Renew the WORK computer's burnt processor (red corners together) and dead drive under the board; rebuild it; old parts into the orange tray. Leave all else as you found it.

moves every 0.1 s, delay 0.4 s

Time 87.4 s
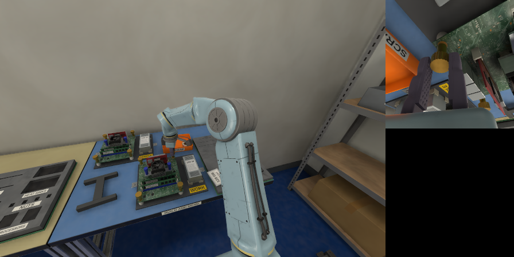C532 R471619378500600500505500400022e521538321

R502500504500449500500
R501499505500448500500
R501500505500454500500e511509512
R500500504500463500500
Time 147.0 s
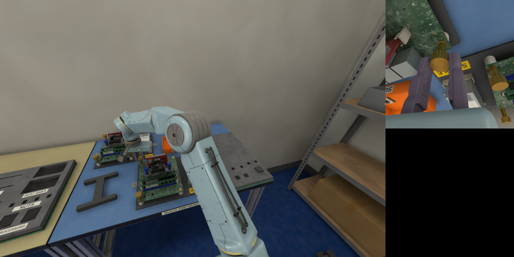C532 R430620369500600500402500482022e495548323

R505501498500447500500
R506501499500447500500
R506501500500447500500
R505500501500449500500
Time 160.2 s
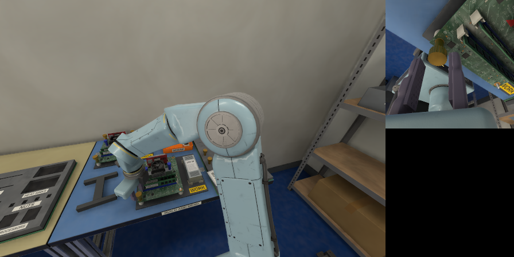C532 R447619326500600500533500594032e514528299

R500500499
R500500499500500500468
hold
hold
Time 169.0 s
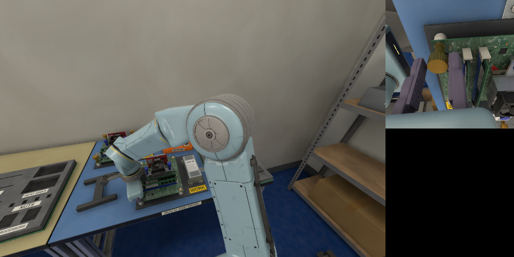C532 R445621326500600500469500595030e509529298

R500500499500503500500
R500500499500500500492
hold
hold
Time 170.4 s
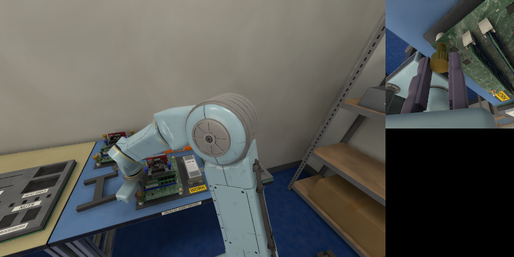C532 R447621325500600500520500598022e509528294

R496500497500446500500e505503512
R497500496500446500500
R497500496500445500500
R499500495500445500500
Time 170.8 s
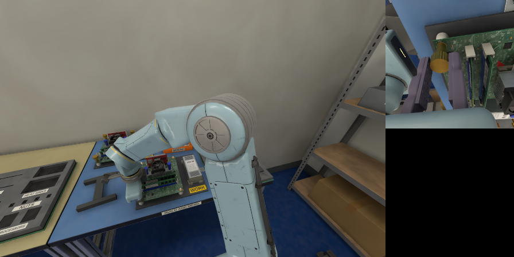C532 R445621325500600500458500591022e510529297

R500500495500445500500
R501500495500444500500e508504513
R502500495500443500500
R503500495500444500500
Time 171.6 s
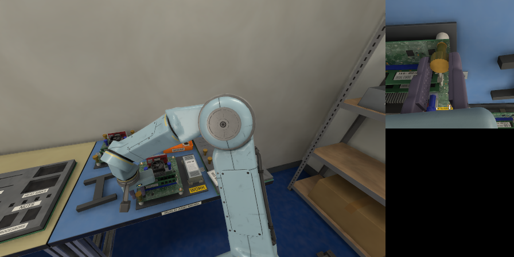C532 R444621321500600500415500447022e514531306

R505500500500447500500e510509517
R505500501500447500500e510509518
R505500502500446500500e510510519
R504500503500447500500e509512519
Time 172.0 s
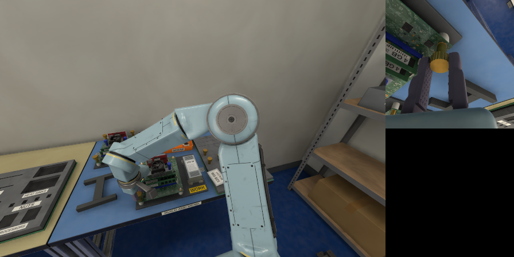C532 R446621320500600500483500401022e519534313

R504500504500448500500e508513519
R503500504500449500500e507513519
R502500504500449500500e506513518
R501500505499450500500e505513517
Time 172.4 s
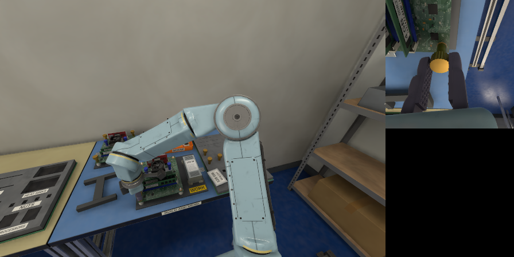C532 R448621320500600500560500420022e523538321

R500500504499451500500e503513515
R499500504500451500500e502513514
R498500504500450500500e501513514
R498500504500450500500e500518519
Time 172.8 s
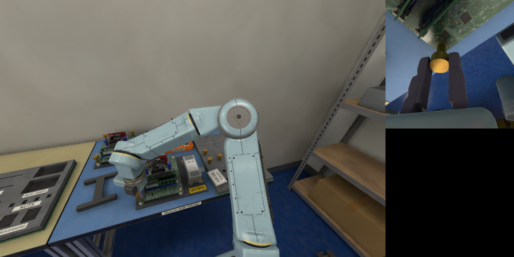C532 R449621322500600500599500486022e526543329

R497500503500454500500e499530528
R497500502499463500500e498527524
R498500501499474500500
R499500500499487500500
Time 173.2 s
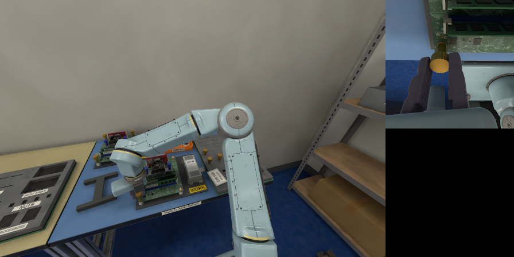C532 R449620324500600500582500557022e527549335

hold
hold
R500500500500500500510
R500500500500500500507
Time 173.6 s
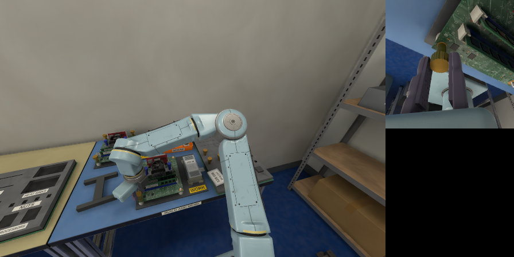C532 R448620325500600500545499589022e526558343

hold
hold
R500500499499501500500
R502500500499510500500
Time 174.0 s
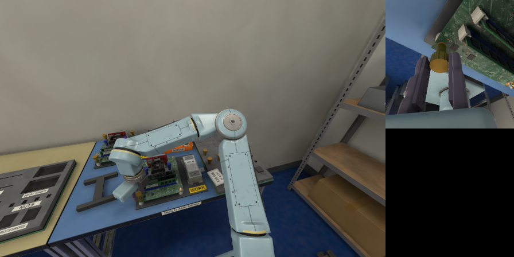C532 R448620325500600501545499589029e526558343

R504500500500522500500
R504500499500534500500e504482485
R504500497500543500500e503472474
R504499496500547500500e502476476
R502500495500548500500e501484483
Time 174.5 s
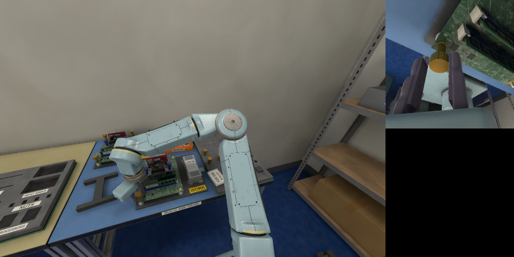C532 R448620325501600500550500586029e527558343

R501500495500549500500e499487486
R500500493500549500500e497487485
R500500494500550500500e496486484
R498500494501550500500e494487483
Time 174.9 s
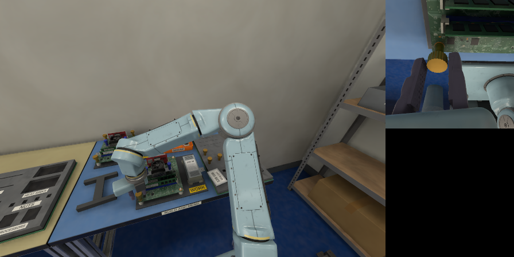C532 R450620324500600500590500543029e528548335

R497500495501550500500
R496500496500550500500
R495499496500552500500
R494500497500553500500e489490482
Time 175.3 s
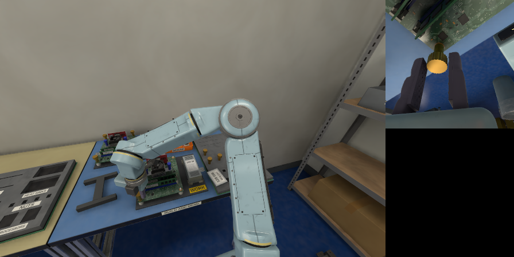C532 R450621322500600500595500469029e527543328

R493500498500553500500e489492484
R493500500500554500500e488492483
R494500501500555500500e488492484
R494500503500556500500e489494485
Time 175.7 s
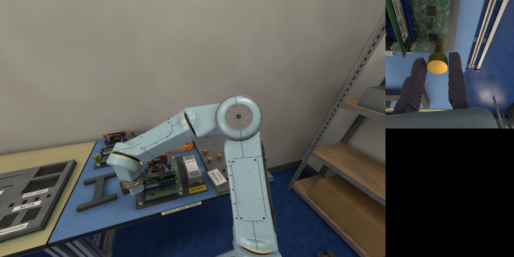C532 R448621320500600500546500411029e523537319

R494500504500555500500e489495486
R495500504500554500500e490496488
R497499505500554500500e491496489
R498500507500554500500e492497490
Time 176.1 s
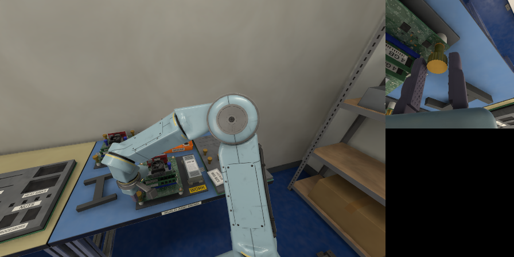C532 R445621319500600500465500406029e518533312

R499500507500555500500e493498490
R501500506500555500500e494498490
R502500506500556500500
R503500506500555500500
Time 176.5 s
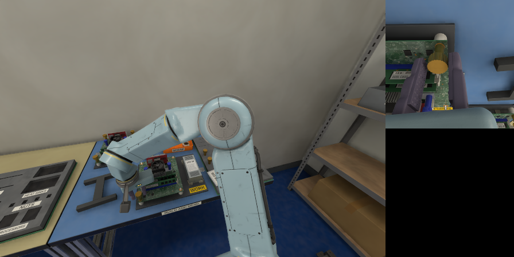C532 R443621321500600500407500463029e514531306

R504500505500555500500
R505500504500555500500
R506500503500555500500
R507500502500555500500e500497492
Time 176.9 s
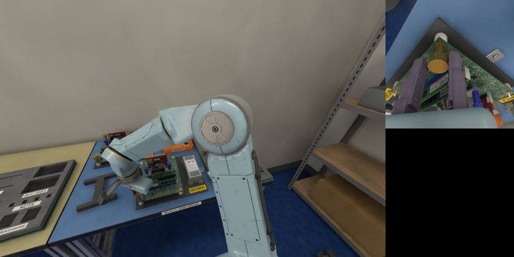C532 R443620324500600500410500545029e511530302

R506500500500550500500
R504500497500539500500
R502500496500526500489
R501500498500512500500
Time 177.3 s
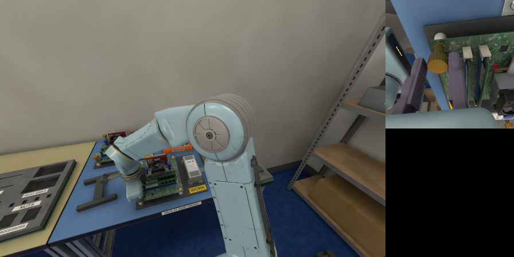C532 R445620326500600500473500596029e509529297

hold
hold
hold
R500499500500500500494
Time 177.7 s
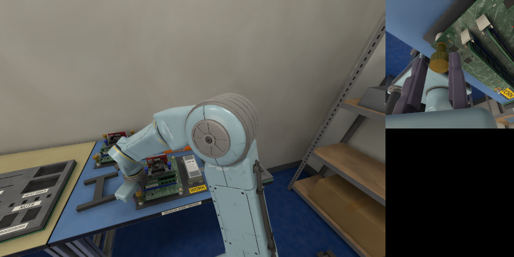C532 R447620325500600500533500594026e509528294

hold
hold
hold
hold
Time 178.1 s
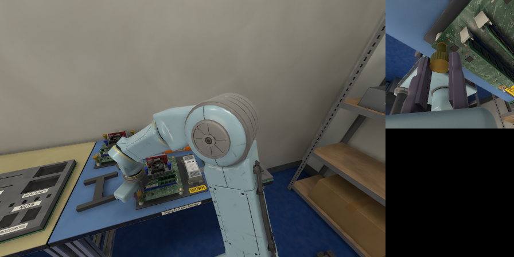C532 R447620325500600500536500593022e509528293

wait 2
R499498500500487500500
R498498500500473501500
R496498500500462500500
R496498500500453500500
R495498499500447500500e504503511
R496498498500445500500e505503513
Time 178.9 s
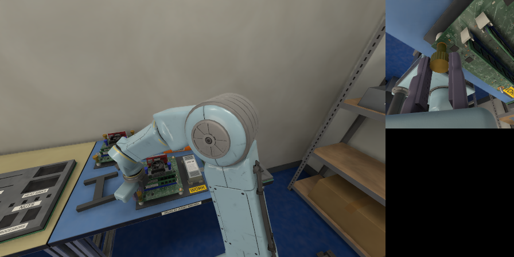C532 R447620325500600500528500596022e509528294

R496498497500445500500
R497498496500444500500
R498498495500445500500
R499498495500445500500
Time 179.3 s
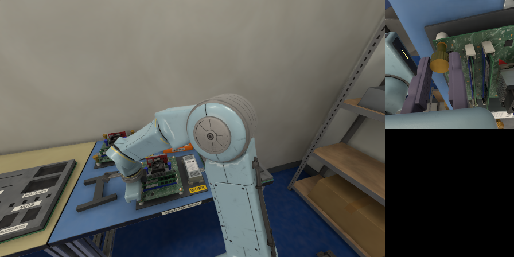C532 R445620325500600500462500592022e510529297

R500498495500446500500e507503511
R501498495500445500500e508504513
R502498495500445500500e508504511
R503498496500445500500e508504511
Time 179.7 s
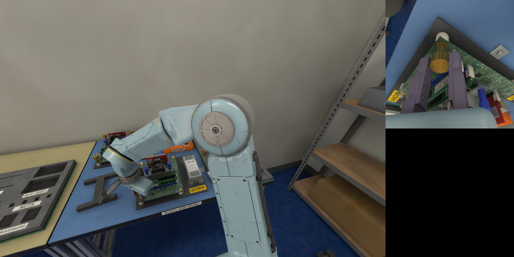C532 R444620323500600500405500532022e512530301

R504498496500445500500e509504512
R505498497500445500500e510505514
R505498498500445500500e511506515
R506499499500445500500e511507516
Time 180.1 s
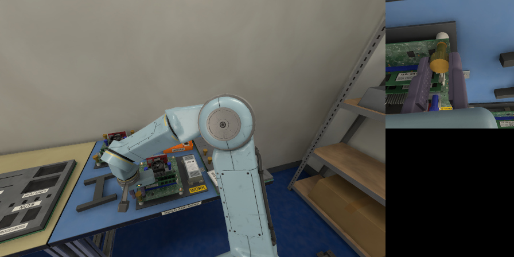C532 R444620321500600500412500452022e515531307

R506499500500445500500e511508517
R505499501500446500500e511510518
R504500502500448500500e510511519
R504500503500447500500e509512519
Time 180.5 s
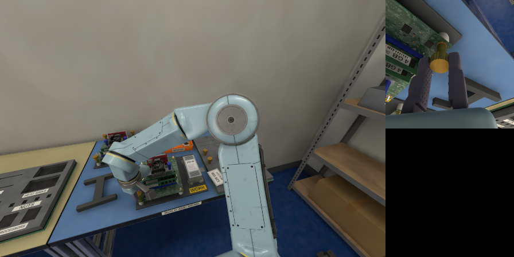C532 R446620320500600500478500402022e519534313

R504500504500447500500e508513519
R503500504500448500500e507513518
R502500504500450500500e505513517
R500500504500450500500e503513517
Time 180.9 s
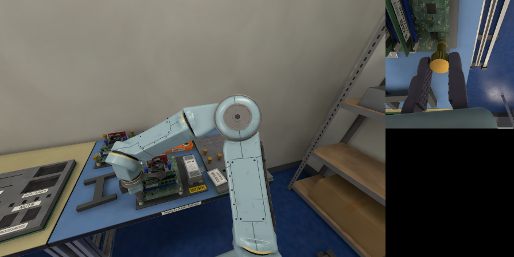C532 R448620320500600500556500417022e523538321

R499500505500450500500e502513515
R499500505500450500500e502513514
R498500504500450500500e501516517
R497500504500450500500e500529529
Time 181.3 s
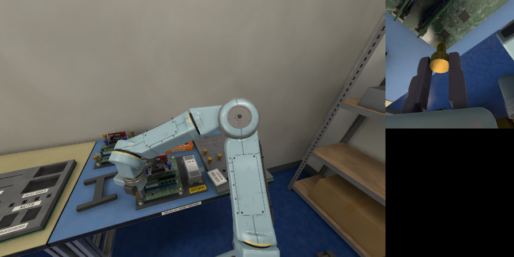C532 R449620322500600500598500483022e527544329

R497500503500457500500e498529527
R498500502499467500500
R498500500500481500500
R499500500500493500500
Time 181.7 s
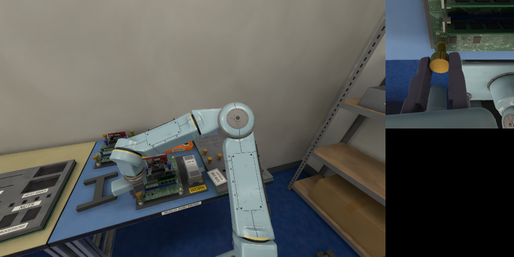C532 R449620324500600500583500556022e527550336

R500500500
R500500500500500500500
R500500500500500500510
R500500500500500500507
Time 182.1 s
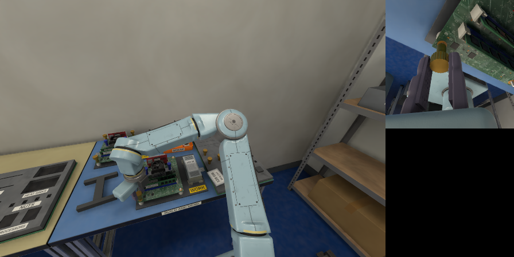C532 R448620325500600500546500589022e527558343

hold
hold
hold
R501500500500508500500
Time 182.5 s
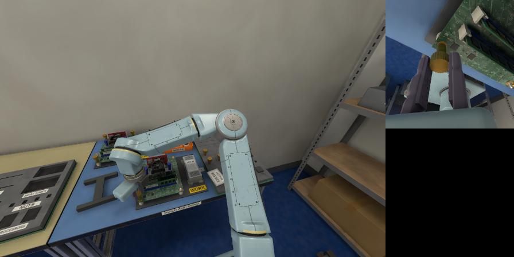C532 R448620325500600500545500589025e527558343

R503500501500519500500e503499499
R505500500500531500500
R505500498500541500500e504494495
R502499496500539500500e501494495
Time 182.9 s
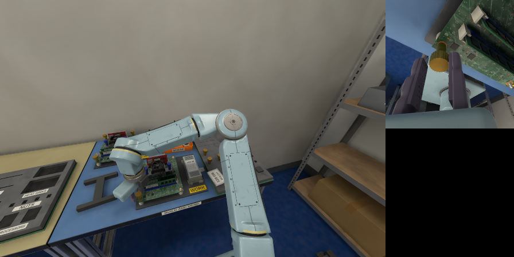C532 R448620325500600500546500589029e527558343

R499500496500529500489e498496496
R498500497500517500500
hold
hold
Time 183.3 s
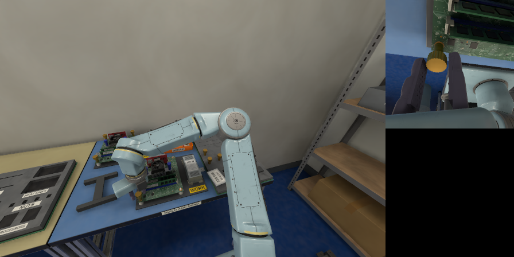C532 R449620325500600500583500556029e528556342

hold
R500500500500500500494
hold
hold
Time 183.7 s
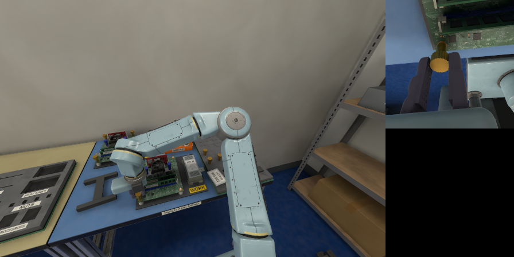C532 R449620324500600500593500537022e528555341

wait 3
R500501500
hold
hold
R500500501500490500500
R499500502500478500500
R498499503500466500500e498506505
R497499502500459500500
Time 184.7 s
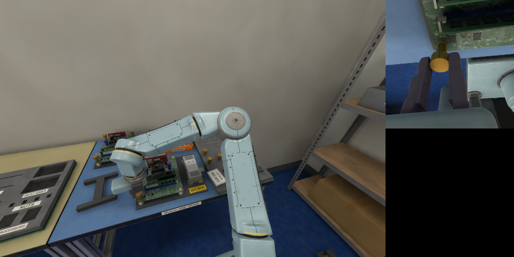C532 R449620324500600500593500537022e528555341

R498499502500463500500
R498499501500473500500e498505504
R499499501500486500500
R500500500500495500500
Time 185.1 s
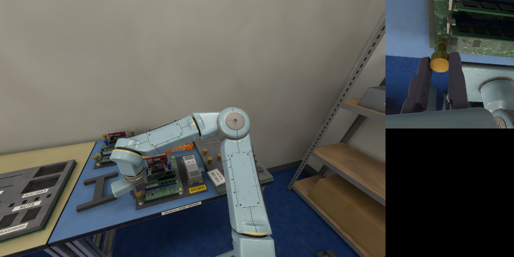C532 R448620325500600500577500564022e528556342

R500500500
hold
R500499500
R500494500
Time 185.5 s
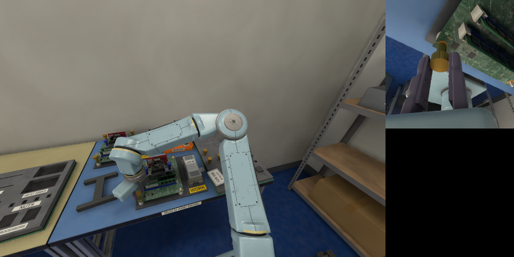C532 R448620325500600500545500589022e527558343

R500488500
R500480500
R502474502500503500500
R512473512500513499500e516488490
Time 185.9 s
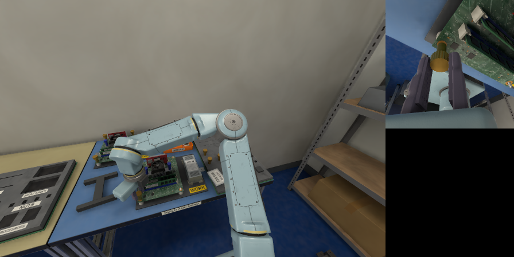C532 R448619325500600500544500590022e527558343

R523476524500525499500e527489490
R533482535500537500500e536490489
R539489541500544500500e540492488
R542495545500547500500e538494489
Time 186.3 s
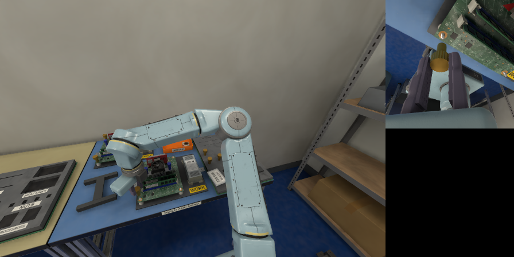C532 R448611325500600500546500589022e529553340

R542498545500547500500e534496489
R542500544500547500500e529497490
R543502545500548499500e525499491
R542504544501547499500e521500493
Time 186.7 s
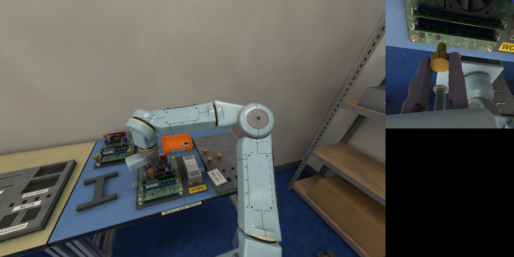C532 R461603339500600499584500554022e543549335

R541506544501547499500e518502495
R541507544500546500500e515504498
R542509545500547500500e513506501
R542511544500547500500e510508504
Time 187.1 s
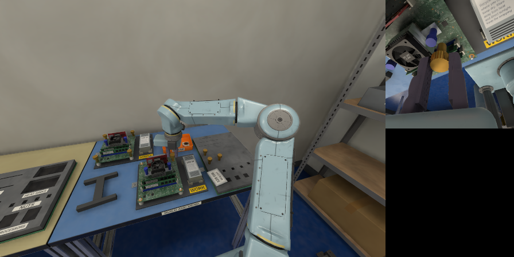C532 R480603359500600499599500484022e556548331

R540514543501545499500e508510507
R537518541501542499500e507514511
R533520536500537500500
R522521524500525500500
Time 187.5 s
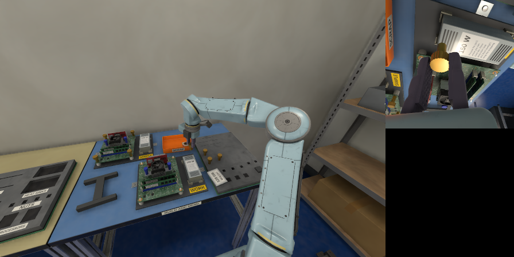C532 R498606379499600499563500422022e563550330

R511518513500514499500
R503510505501505499500
hold
hold
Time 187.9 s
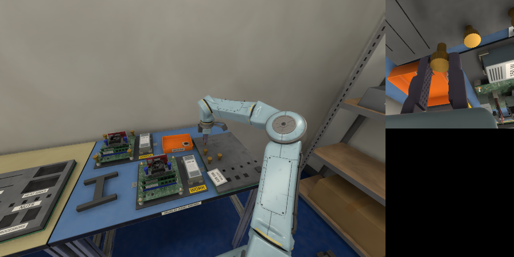C532 R515613397499600500504500400022e567556334

hold
R499505500
R499510500
R500511500
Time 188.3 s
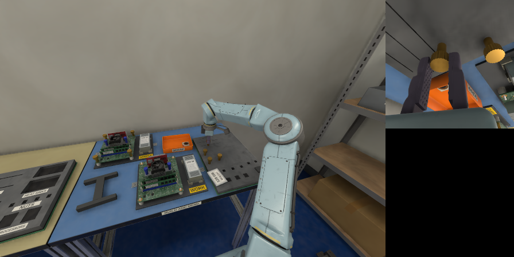C532 R518618400500600500491500400022e568558336

R500509499
hold
R500501500
hold
